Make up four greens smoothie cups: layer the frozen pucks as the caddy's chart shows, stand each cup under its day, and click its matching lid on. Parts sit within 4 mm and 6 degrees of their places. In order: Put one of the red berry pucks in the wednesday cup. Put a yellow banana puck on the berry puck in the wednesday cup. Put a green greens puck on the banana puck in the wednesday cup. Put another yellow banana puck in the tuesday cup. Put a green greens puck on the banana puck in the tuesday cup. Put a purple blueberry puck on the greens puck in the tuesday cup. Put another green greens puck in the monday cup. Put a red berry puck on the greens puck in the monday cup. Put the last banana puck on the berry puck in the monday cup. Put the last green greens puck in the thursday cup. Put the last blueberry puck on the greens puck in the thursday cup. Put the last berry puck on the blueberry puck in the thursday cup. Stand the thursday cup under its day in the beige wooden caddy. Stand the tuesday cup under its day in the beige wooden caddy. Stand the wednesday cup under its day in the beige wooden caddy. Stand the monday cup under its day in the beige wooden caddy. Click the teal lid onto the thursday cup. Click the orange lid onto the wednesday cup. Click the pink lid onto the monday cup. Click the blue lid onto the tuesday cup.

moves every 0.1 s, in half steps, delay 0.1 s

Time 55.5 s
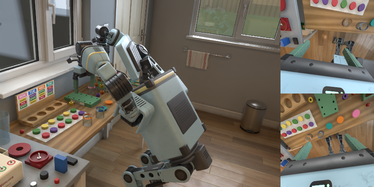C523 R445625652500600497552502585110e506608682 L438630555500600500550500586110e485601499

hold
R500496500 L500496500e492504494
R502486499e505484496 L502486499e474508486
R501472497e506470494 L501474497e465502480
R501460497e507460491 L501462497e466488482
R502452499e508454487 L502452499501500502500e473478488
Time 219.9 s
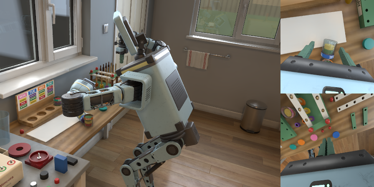C523 R474647744500600500552500585003e547612761 L420688604472591531574500567082e433632510

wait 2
L507504502
L515510505
L517520507
L514530504
L509538501
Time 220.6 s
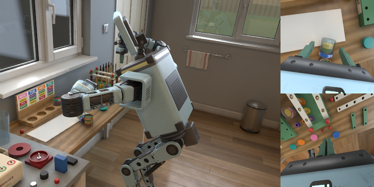C523 R474647745500600500552500585003e547612761 L423691605472591531574500567082e432634512

L504542501
L501540502
L500534500
L500522500
L500512500
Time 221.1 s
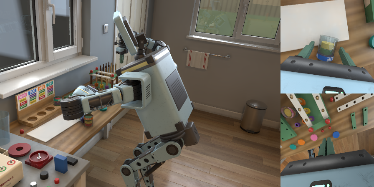C523 R474647745500600500552500585003e547612761 L423700605472591531574500567082e432638513

hold
L500502500
L500500500501500502470
hold
L500500500500500500500
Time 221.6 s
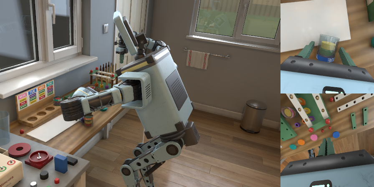C523 R474647745500600500552500585003e547612761 L423702605471591531574500567077e432639513

L500500500
hold
hold
L500500500500500500496
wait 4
L498498501496500495500
L497498503490500491500
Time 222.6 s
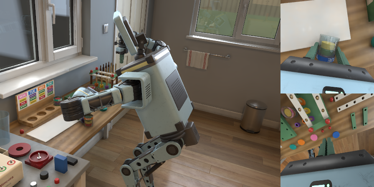C523 R474647744500600500552500585003e547612761 L423702605472591531574500567056e431639513

L496494506485500486500e475480532
L496490506479500484500
L494482506476500479500
L494478506475500477500
L494480506474498475500
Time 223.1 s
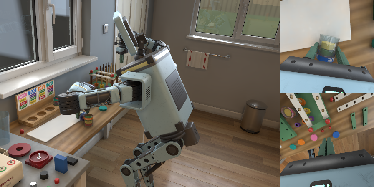C523 R474647745500600500552500585003e547612761 L422699606487598515574500567056e424633524

L494486506472494476500
L494490508475488477500
L494492508477482478500
L496492508479480478500
L496492508481478477500
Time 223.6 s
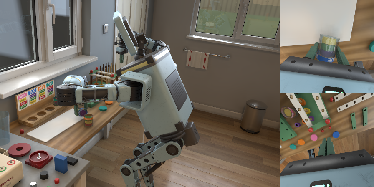C523 R474647745500600500552500585003e547612761 L421695608509599492566500575056e419631538

L496494506482476479500
L496496506484476480500
L496498508486476479500
L496498508488476477500
L496496508488474477500
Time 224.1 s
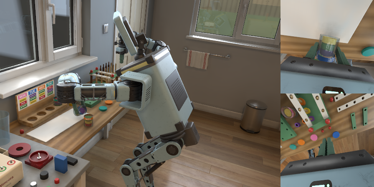C523 R474647744500600500552500585003e547612761 L420694610529594483550500586056e417632545

L496496508490472478500e497504520
L496498508490472478500
L496498508491472475500
L496500508493472475500
L494498508496472476500
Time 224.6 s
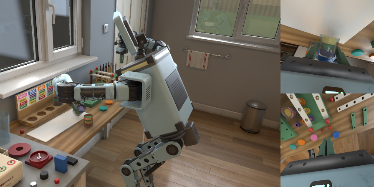C523 R474647745500600500552500585003e547612761 L419693612553583485527500596056e416635550

L496500508496474476500
L496498508496474476500
L497500510498472475500
L495500510500472475500
L494502508502474476500
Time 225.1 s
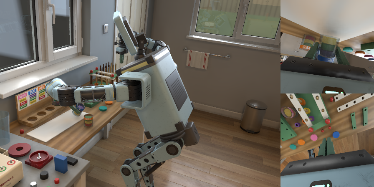C523 R474647745500600500552500585003e547612761 L417693615574567501499500600056e417642551

L494500508503474478500
L496500508502474476500
L496502508504474475500
L498502505506474475500
L499502503508474474500e507522483
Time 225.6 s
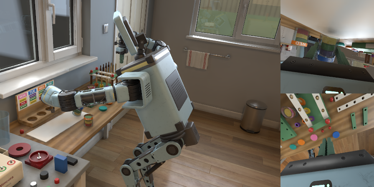C523 R474647745500600500552500585003e547612761 L416693617584551519477500597056e418647550

L499504503510476473500
L499504503510476475500
L501502502505476483500
L500500500502478493500
L499498503502484499500
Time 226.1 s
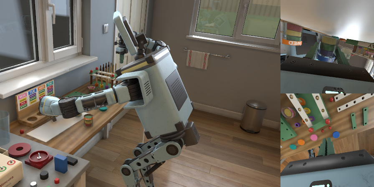C523 R474647744500600500552500585003e547612761 L416694618585530544454500589056e421654542

L498500501500490500500
hold
L500500500500498500500
hold
hold
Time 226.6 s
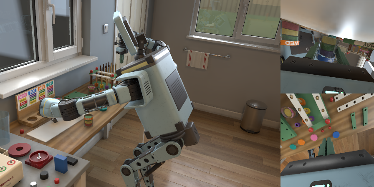C523 R474647745500600500552500585003e547612761 L415694618582529549448500586056e422654539

hold
L500502500
L500506500
L500508500
L500506500
L500506500
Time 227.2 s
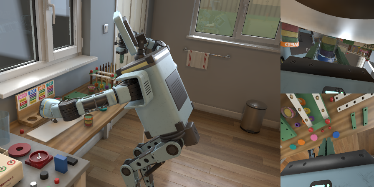C523 R474647745500600500552500585003e547612761 L415695618582529550448500585056e422655540

L502506499
L500500500
hold
hold
hold
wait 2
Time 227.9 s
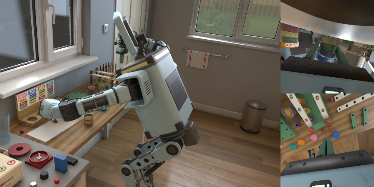C523 R474647744500600500552500585003e547612761 L415695618582529550448500585056e422655540

L502500499500500500518
hold
L500500500
hold
hold
hold
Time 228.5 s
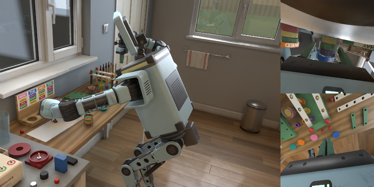C523 R474647745500600500552500585003e547612761 L415695618582529550448500585074e422655540

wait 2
L500484500499502504500
L500464500498502507500
L500444500496506514500
L502438499497508520500
L499446498495510527500
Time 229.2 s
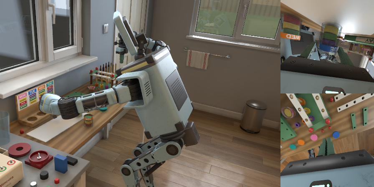C523 R474647744500600500552500585003e547612761 L416687618581536546451498587074e421651538

L499462498494514530500
L499474498492514531500
L502484499492514532500
L501490497492514532500e494462502
L499494498494516532500
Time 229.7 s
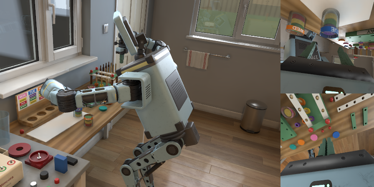C523 R474647745500600500552500585003e547612761 L416679617572561534463491593074e420640536

L497498499494516532500
L497502499492514532500
L498502501492514532500
L497502499492514532500
L497502499494514532500
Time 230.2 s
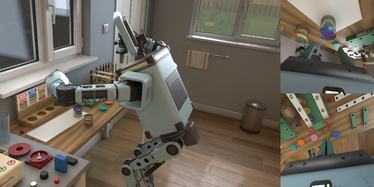C523 R474647744500600500552500585003e547612761 L416679617554582520480489597074e419632537

L497502499494514532500
L497502499492514532500
L496502499492514532500
L496504499492514532500e499476504
L498504501494514532500
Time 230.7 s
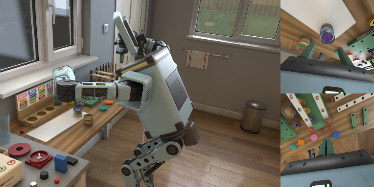C523 R474647745500600500552500585003e547612761 L415680616529595509495492600074e419627538

L498504501494514530500
L496504501493512528500
L496504499496510525500
L498504501496508518500
L498502501498506511500
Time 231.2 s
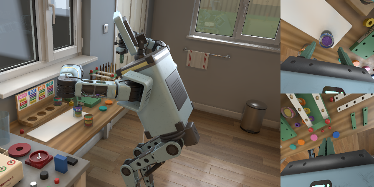C523 R474647744500600500552500585003e547612761 L414681616503600501508499600074e418622540

L498500501498504507500
hold
hold
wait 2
L500502500501500502500
hold
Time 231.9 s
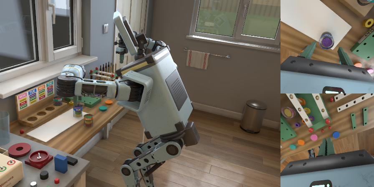C523 R474647745500600500552500585003e547612761 L414681617500600500510500599074e418622541

hold
hold
L499522498
L499546496499500498500e498518501
L499556496e498520501
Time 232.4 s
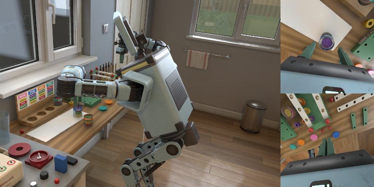C523 R474647745500600500552500585003e547612761 L414684616500600500510500599074e418623540

L499550498
L500536500
L502522499
L500508500
hold
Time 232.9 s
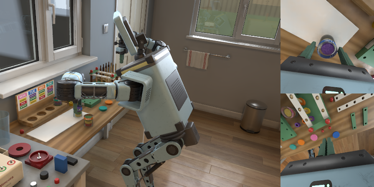C523 R474647745500600500552500585003e547612761 L413694616500600500510500600074e418627541

hold
L500500500500500500479
hold
hold
hold
hold
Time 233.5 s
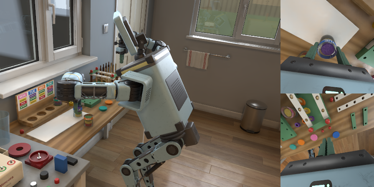C523 R474647745500600500552500585003e547612761 L413694616500600500510500600057e418627541

hold
L500488500
L499476498
L493462498
L484454497500502500500
L464452494500506500500
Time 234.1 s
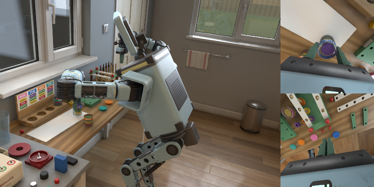C523 R474647744500600500552500585003e547612761 L413689616500600500510500599057e418626540

L441456489500508500500
L416468485500512500500
L402482482498514501500e499494504
L395490480498516501500e498494511
L393490480501516502500e495494521
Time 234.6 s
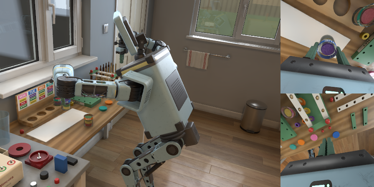C523 R474647744500600500552500585003e547612761 L393680612501600500520500598057e418622540

L393490480501516502500
L396490482499514503500
L407498484498514501500
L421502486498512501500
L441512489501508502500
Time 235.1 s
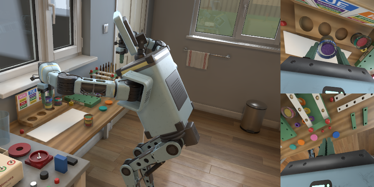C523 R474647745500600500552500585003e547612761 L364678606501600500534500594057e416623550

L461520492501506502500
L477520495
L487514498
L492508501
hold
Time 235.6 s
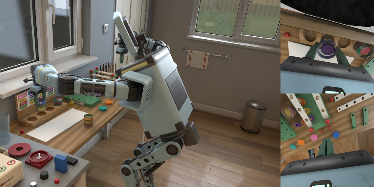C523 R474647745500600500552500585003e547612761 L358682605500600500537500593057e415626555

hold
L500500500
hold
L500500500500502500500
hold
L500498500500500500500
L500500500
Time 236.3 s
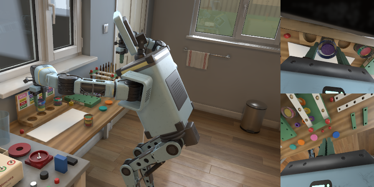C523 R474647745500600500552500585003e547612761 L358682605500600500538500593057e415626555

L503510501
L505520502
L503524501
L502526499
L502526499
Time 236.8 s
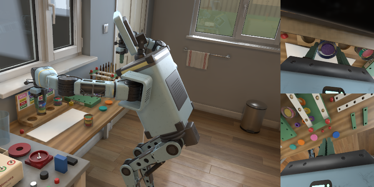C523 R474647745500600500552500585003e547612761 L358687605500600500537500593057e415628555

L500524500
L498518501
L497516499
L497510499
L500506500
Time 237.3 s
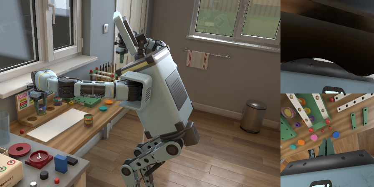C523 R474647745500600500552500585003e547612761 L358692605500600500537500593057e415630555

hold
L500500500
hold
hold
L500498500
L499498498
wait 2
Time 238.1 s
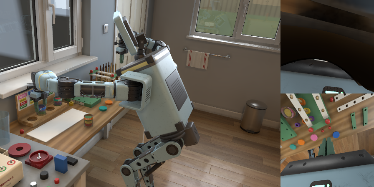C523 R474647745500600500552500585003e547612761 L358692605500600500537500593057e415631555

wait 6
L499500498500500500512
hold
L499500498
hold
hold
hold
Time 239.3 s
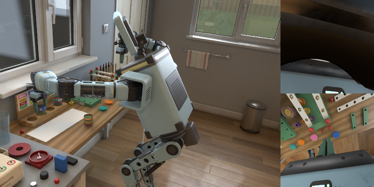C523 R474647745500600500552500585003e547612761 L358692605500600500537500593069e415631555

L500482500
L504462501
L518444498
L540442492498500501504
L566458489
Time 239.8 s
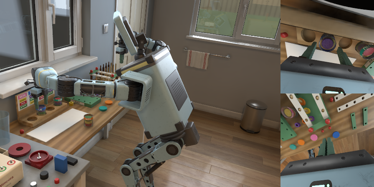C523 R474647745500600500552500585003e547612761 L362682604500600500537500593073e416626550

L590480485e516480426
L602496483502498499500e518490426
L604502482e522492431
L604506482
L601504486
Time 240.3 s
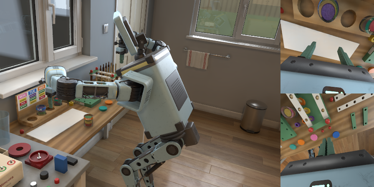C523 R474646744500600500552500585003e547612761 L385680600499600500537500593073e420623534

L604512482
L602506483
L604506482499498498500
L604506482e517498469
L600506484e515496476
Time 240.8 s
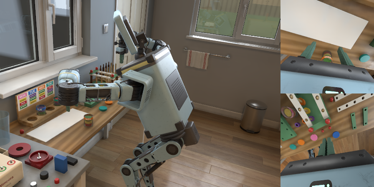C523 R474647744500600500552500585003e547611761 L413682596499600500536500593073e426624522

L593506486e512498479
L574504489
L558506490
L538504495
L523502498
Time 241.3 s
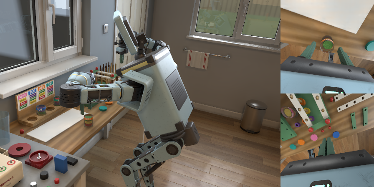C523 R474647744500600500552500585003e547612761 L433684593500600500536500593073e428623517

L512500498
L506500498
L502500499
hold
hold
L502522499
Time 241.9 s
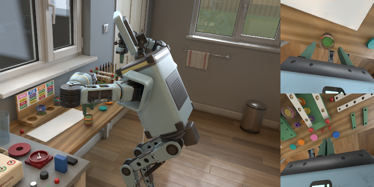C523 R474647745500600500552500585003e547612761 L436684593500600500536500593073e429624517

L504544499
L505552496
L503548497
L502534499
L500520500
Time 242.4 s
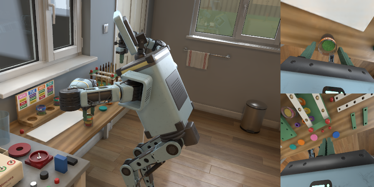C523 R474647744500600500552500585003e547612761 L436695592500600499536500593073e428629517

hold
L500502500
L500500500502498499500
L500500500502498499480
L500500500500500500500
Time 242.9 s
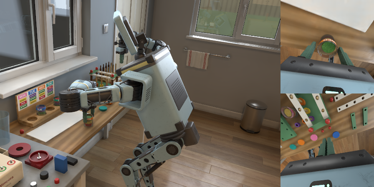C523 R474647745500600500552500585003e547612761 L436696592500600500535500594073e428630517

hold
hold
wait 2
L500490500
L500478500e500480500
L498464501e501474502
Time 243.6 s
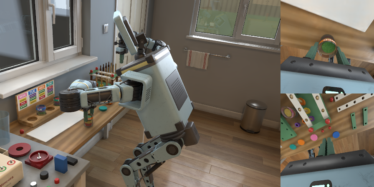C523 R474647744500600500552500585003e547612761 L436695592500600500535500594056e428630517

L493452505
L476444511
L456446520
L431462533
L413480541
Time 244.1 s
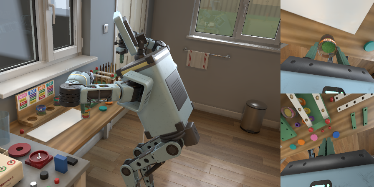C523 R474647744500600500552500585003e547612761 L430682595500600500535500594056e428623518

L403490545e475492549
L403494545e476492551
L403494545501502502500e477494555
L403494543
L403492545
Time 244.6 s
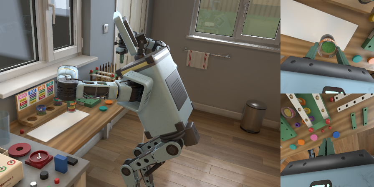C523 R474647744500600500552500585003e547612761 L404679607501600500536500593056e421622531

L403496545
L403496545
L405496544
L416498538
L428504532498502501500
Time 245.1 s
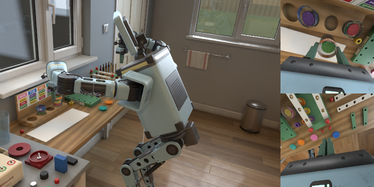C523 R474647745500600500552500585003e547612761 L376677619501600501536499593056e416623554

L445512524
L462518518
L476518511
L486514507
L492506503
